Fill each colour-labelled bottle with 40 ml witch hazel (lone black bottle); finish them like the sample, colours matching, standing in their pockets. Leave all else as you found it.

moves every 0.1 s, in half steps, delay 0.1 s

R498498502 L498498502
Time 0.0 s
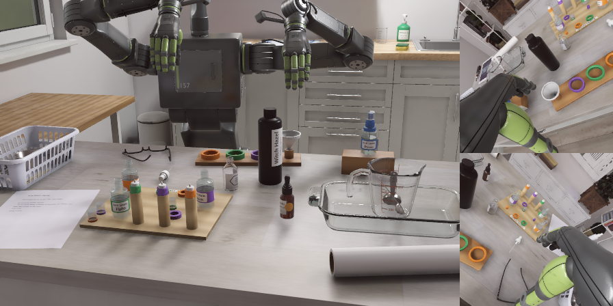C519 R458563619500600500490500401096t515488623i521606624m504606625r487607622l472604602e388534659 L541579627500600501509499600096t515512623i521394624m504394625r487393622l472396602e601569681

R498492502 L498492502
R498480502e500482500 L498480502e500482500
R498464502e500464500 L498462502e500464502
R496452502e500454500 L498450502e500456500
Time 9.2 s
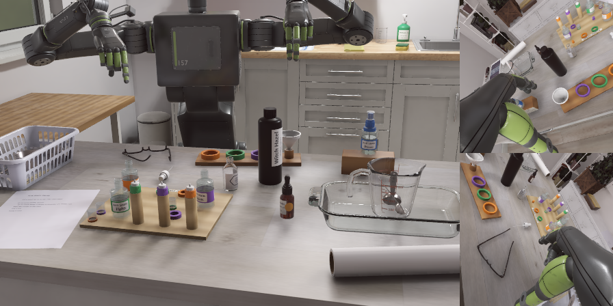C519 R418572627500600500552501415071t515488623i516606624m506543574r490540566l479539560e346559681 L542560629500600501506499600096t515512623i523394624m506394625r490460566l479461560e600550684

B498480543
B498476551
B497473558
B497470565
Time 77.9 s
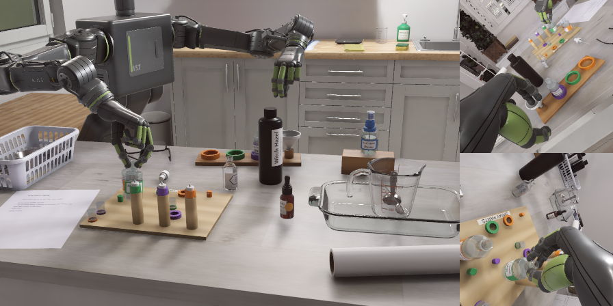C519 R443600526505593465599501514006t515536624i525559626m506556625r491540560l479539554e359561582 L536589634492598481537521591046t515484624i524423625m506423625r490459566l479461560e527567732

R559494585500506500500
R563496589500506500500
R564496591500506498500r499501499l500501499e531500490
R564496591500506498500e539500489
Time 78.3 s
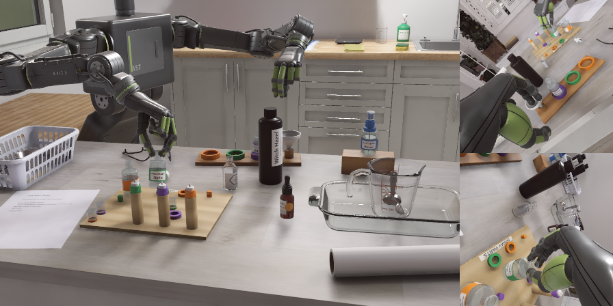C519 R456600542503593464600501510007t515536624i524559626m506556625r491541557l479540552e361561581 L536589635492598481537521591046t515484624i524423625m506423625r490459566l479461560e527567732

R564496591500506500500e549506488
R565496591500506500500i498488495r500501499l500501499e559506487
R565496591500506500500e569510490
R564496591500506500500e578512493
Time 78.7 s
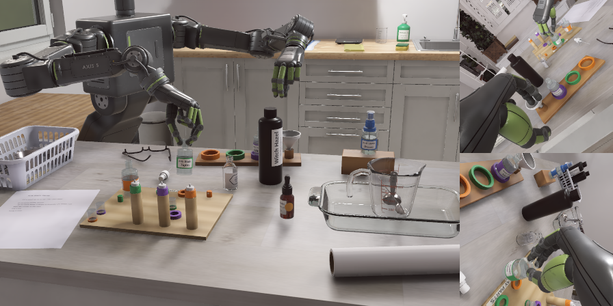C519 R468600559501593464600501506007t515536624i524559626m506556625r490542557l478541551e371562578 L536589634492598481537521591046t515484624i524423625m506423625r490459566l479461560e527567732

R564496591502506500500e582510496
R562498591500506500500e587508499
R564496591500506500500e593502505
R563496589500506500500e598504512
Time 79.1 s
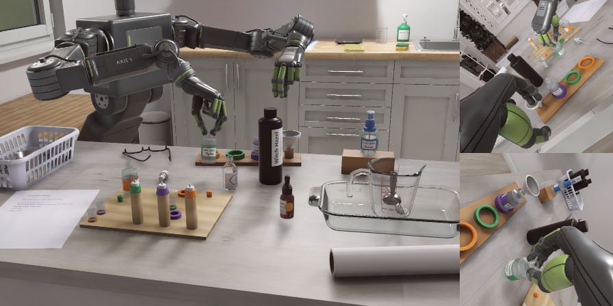C519 R484600581499593464600501501006t515536624i525559625m506556625r490542556l478542551e388564577 L536590634492598481537521591046t515484624i524423625m506423625r490459566l479461560e527567732

R559496584500506500500
R549496571
R535498552500502498500
R520498532
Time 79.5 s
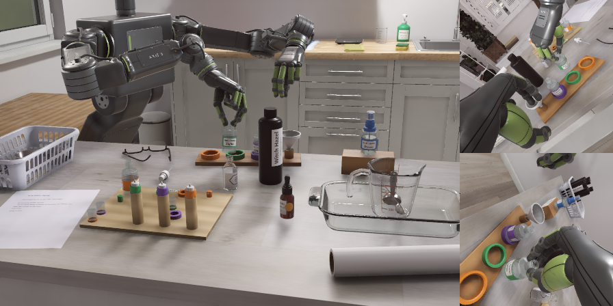C519 R498599598498593465600501497006t515536624i525559625m506556625r490542556l478542551e408565580 L536589635492598481537521591046t515484624i524423625m506423625r490459566l479461560e527567732

R508498515
R500498504500500500500
hold
hold
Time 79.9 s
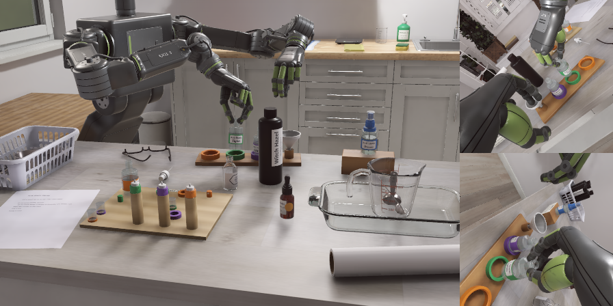C519 R501599602498593464600501496006t515536624i525559625m506556625r490542556l478542551e412565582 L536589635492598481537521591046t515484624i524423625m506423625r490459566l479461560e527567732

Rt503517494i496487495m500493497r500501500
R498496502
hold
R498496500504500500500
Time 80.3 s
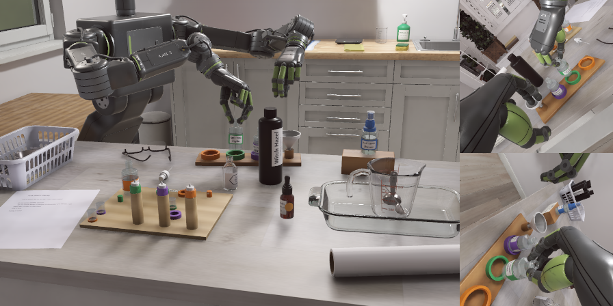C519 R501599602498593464600501496007t515535624i524559625m506556625r490543556l478542551e412565582 L536589635492598481537521591046t515484624i524423625m506423625r490459566l479461560e527567732

R498498498508500497500
R495498495513500494500
R495498495517500492500
R495498495517502492500
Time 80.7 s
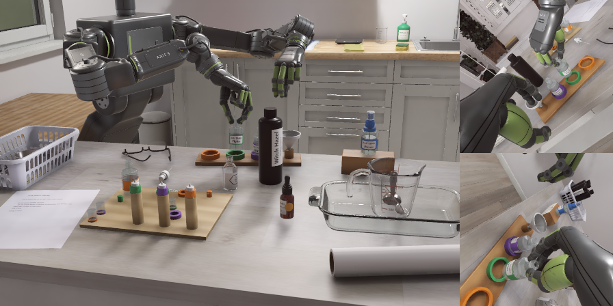C519 R501599602500595470600499496007t516535624i523559625m506556625r490543556l478542551e410566581 L536589635492598481537521591046t515484624i524423625m506423625r490459566l479461560e527567732

R496498497515500492500
R498496496509500495500
R498498500506500497500
Ri498487495m499495497
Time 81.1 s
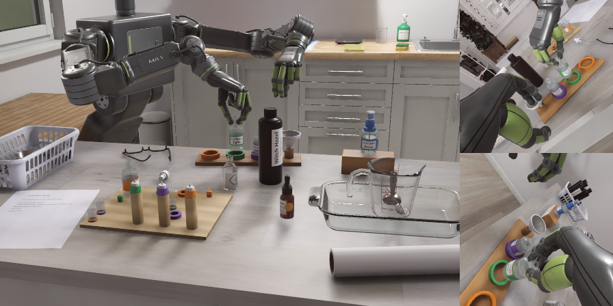C519 R500599601505598480600494496007t516535624i523559625m506556625r490543556l478542551e406568580 L536589635492598481537521591046t515484624i524423625m506423625r490459566l479461560e527567732

hold
hold
R498498502
R497502504502500502500
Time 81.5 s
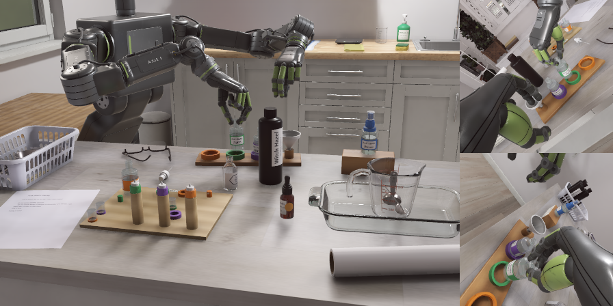C519 R500600601506598481600494496007t516535624i523559625m506556624r490543556l478542551e405568580 L536589635492598481537521591046t515484624i524423625m506423625r490459566l479461560e527567732

R493506507504500503500
R493506507506500503500t501518493m500495498
R495504505
hold
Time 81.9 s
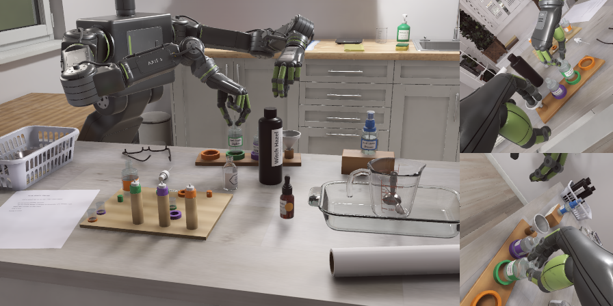C519 R499601602504599484600496495007t515535624i523559625m506556624r490543556l478542551e405569580 L536589635492598481537521591046t515484624i524423625m506423625r490459566l479461560e527567732

R498500502
R498502502
R498506502
R498508500
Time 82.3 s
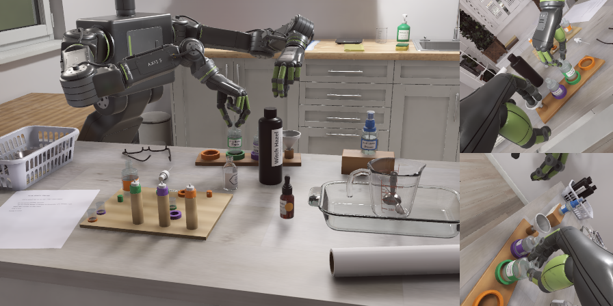C519 R499602602504599485600496495007t514535624i523559625m506556625r490543556l478542551e405569580 L536589635492598481537521591046t515484624i524423625m506423625r490459566l479461560e527567732

R498510500
R498510502
R498508502
R498508502
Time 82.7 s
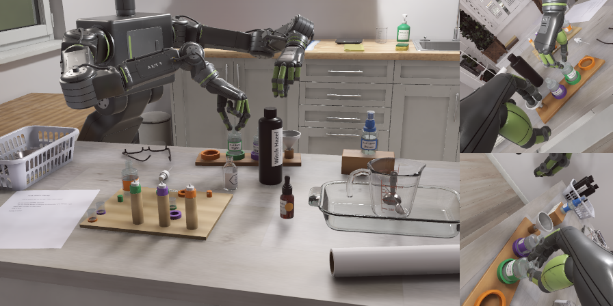C519 R499604602503599485600496495007t514535624i523559625m506556625r490543556l478542551e404570580 L536589635492598481537521591046t515484624i524423625m506423625r490459566l479461560e527567732

R498508502
hold
hold
R498498498t502512496i499490496m500496498
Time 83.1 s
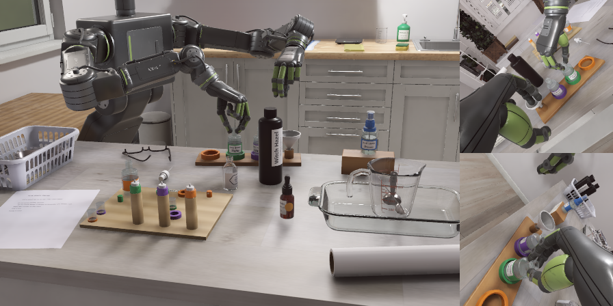C519 R499606602504599485600496495007t514535624i523559625m506556625r490543556l478542551e404571580 L536589635492598481537521591046t515484624i524423625m506423625r490459566l479461560e527567732

R500498496t501504499i500497499m500499499
R500496498500498500500t500499500i500501500m500501500
R498496500t500497500i499504500m500504500
R498486500t500495500i500505500m500507500e502488498
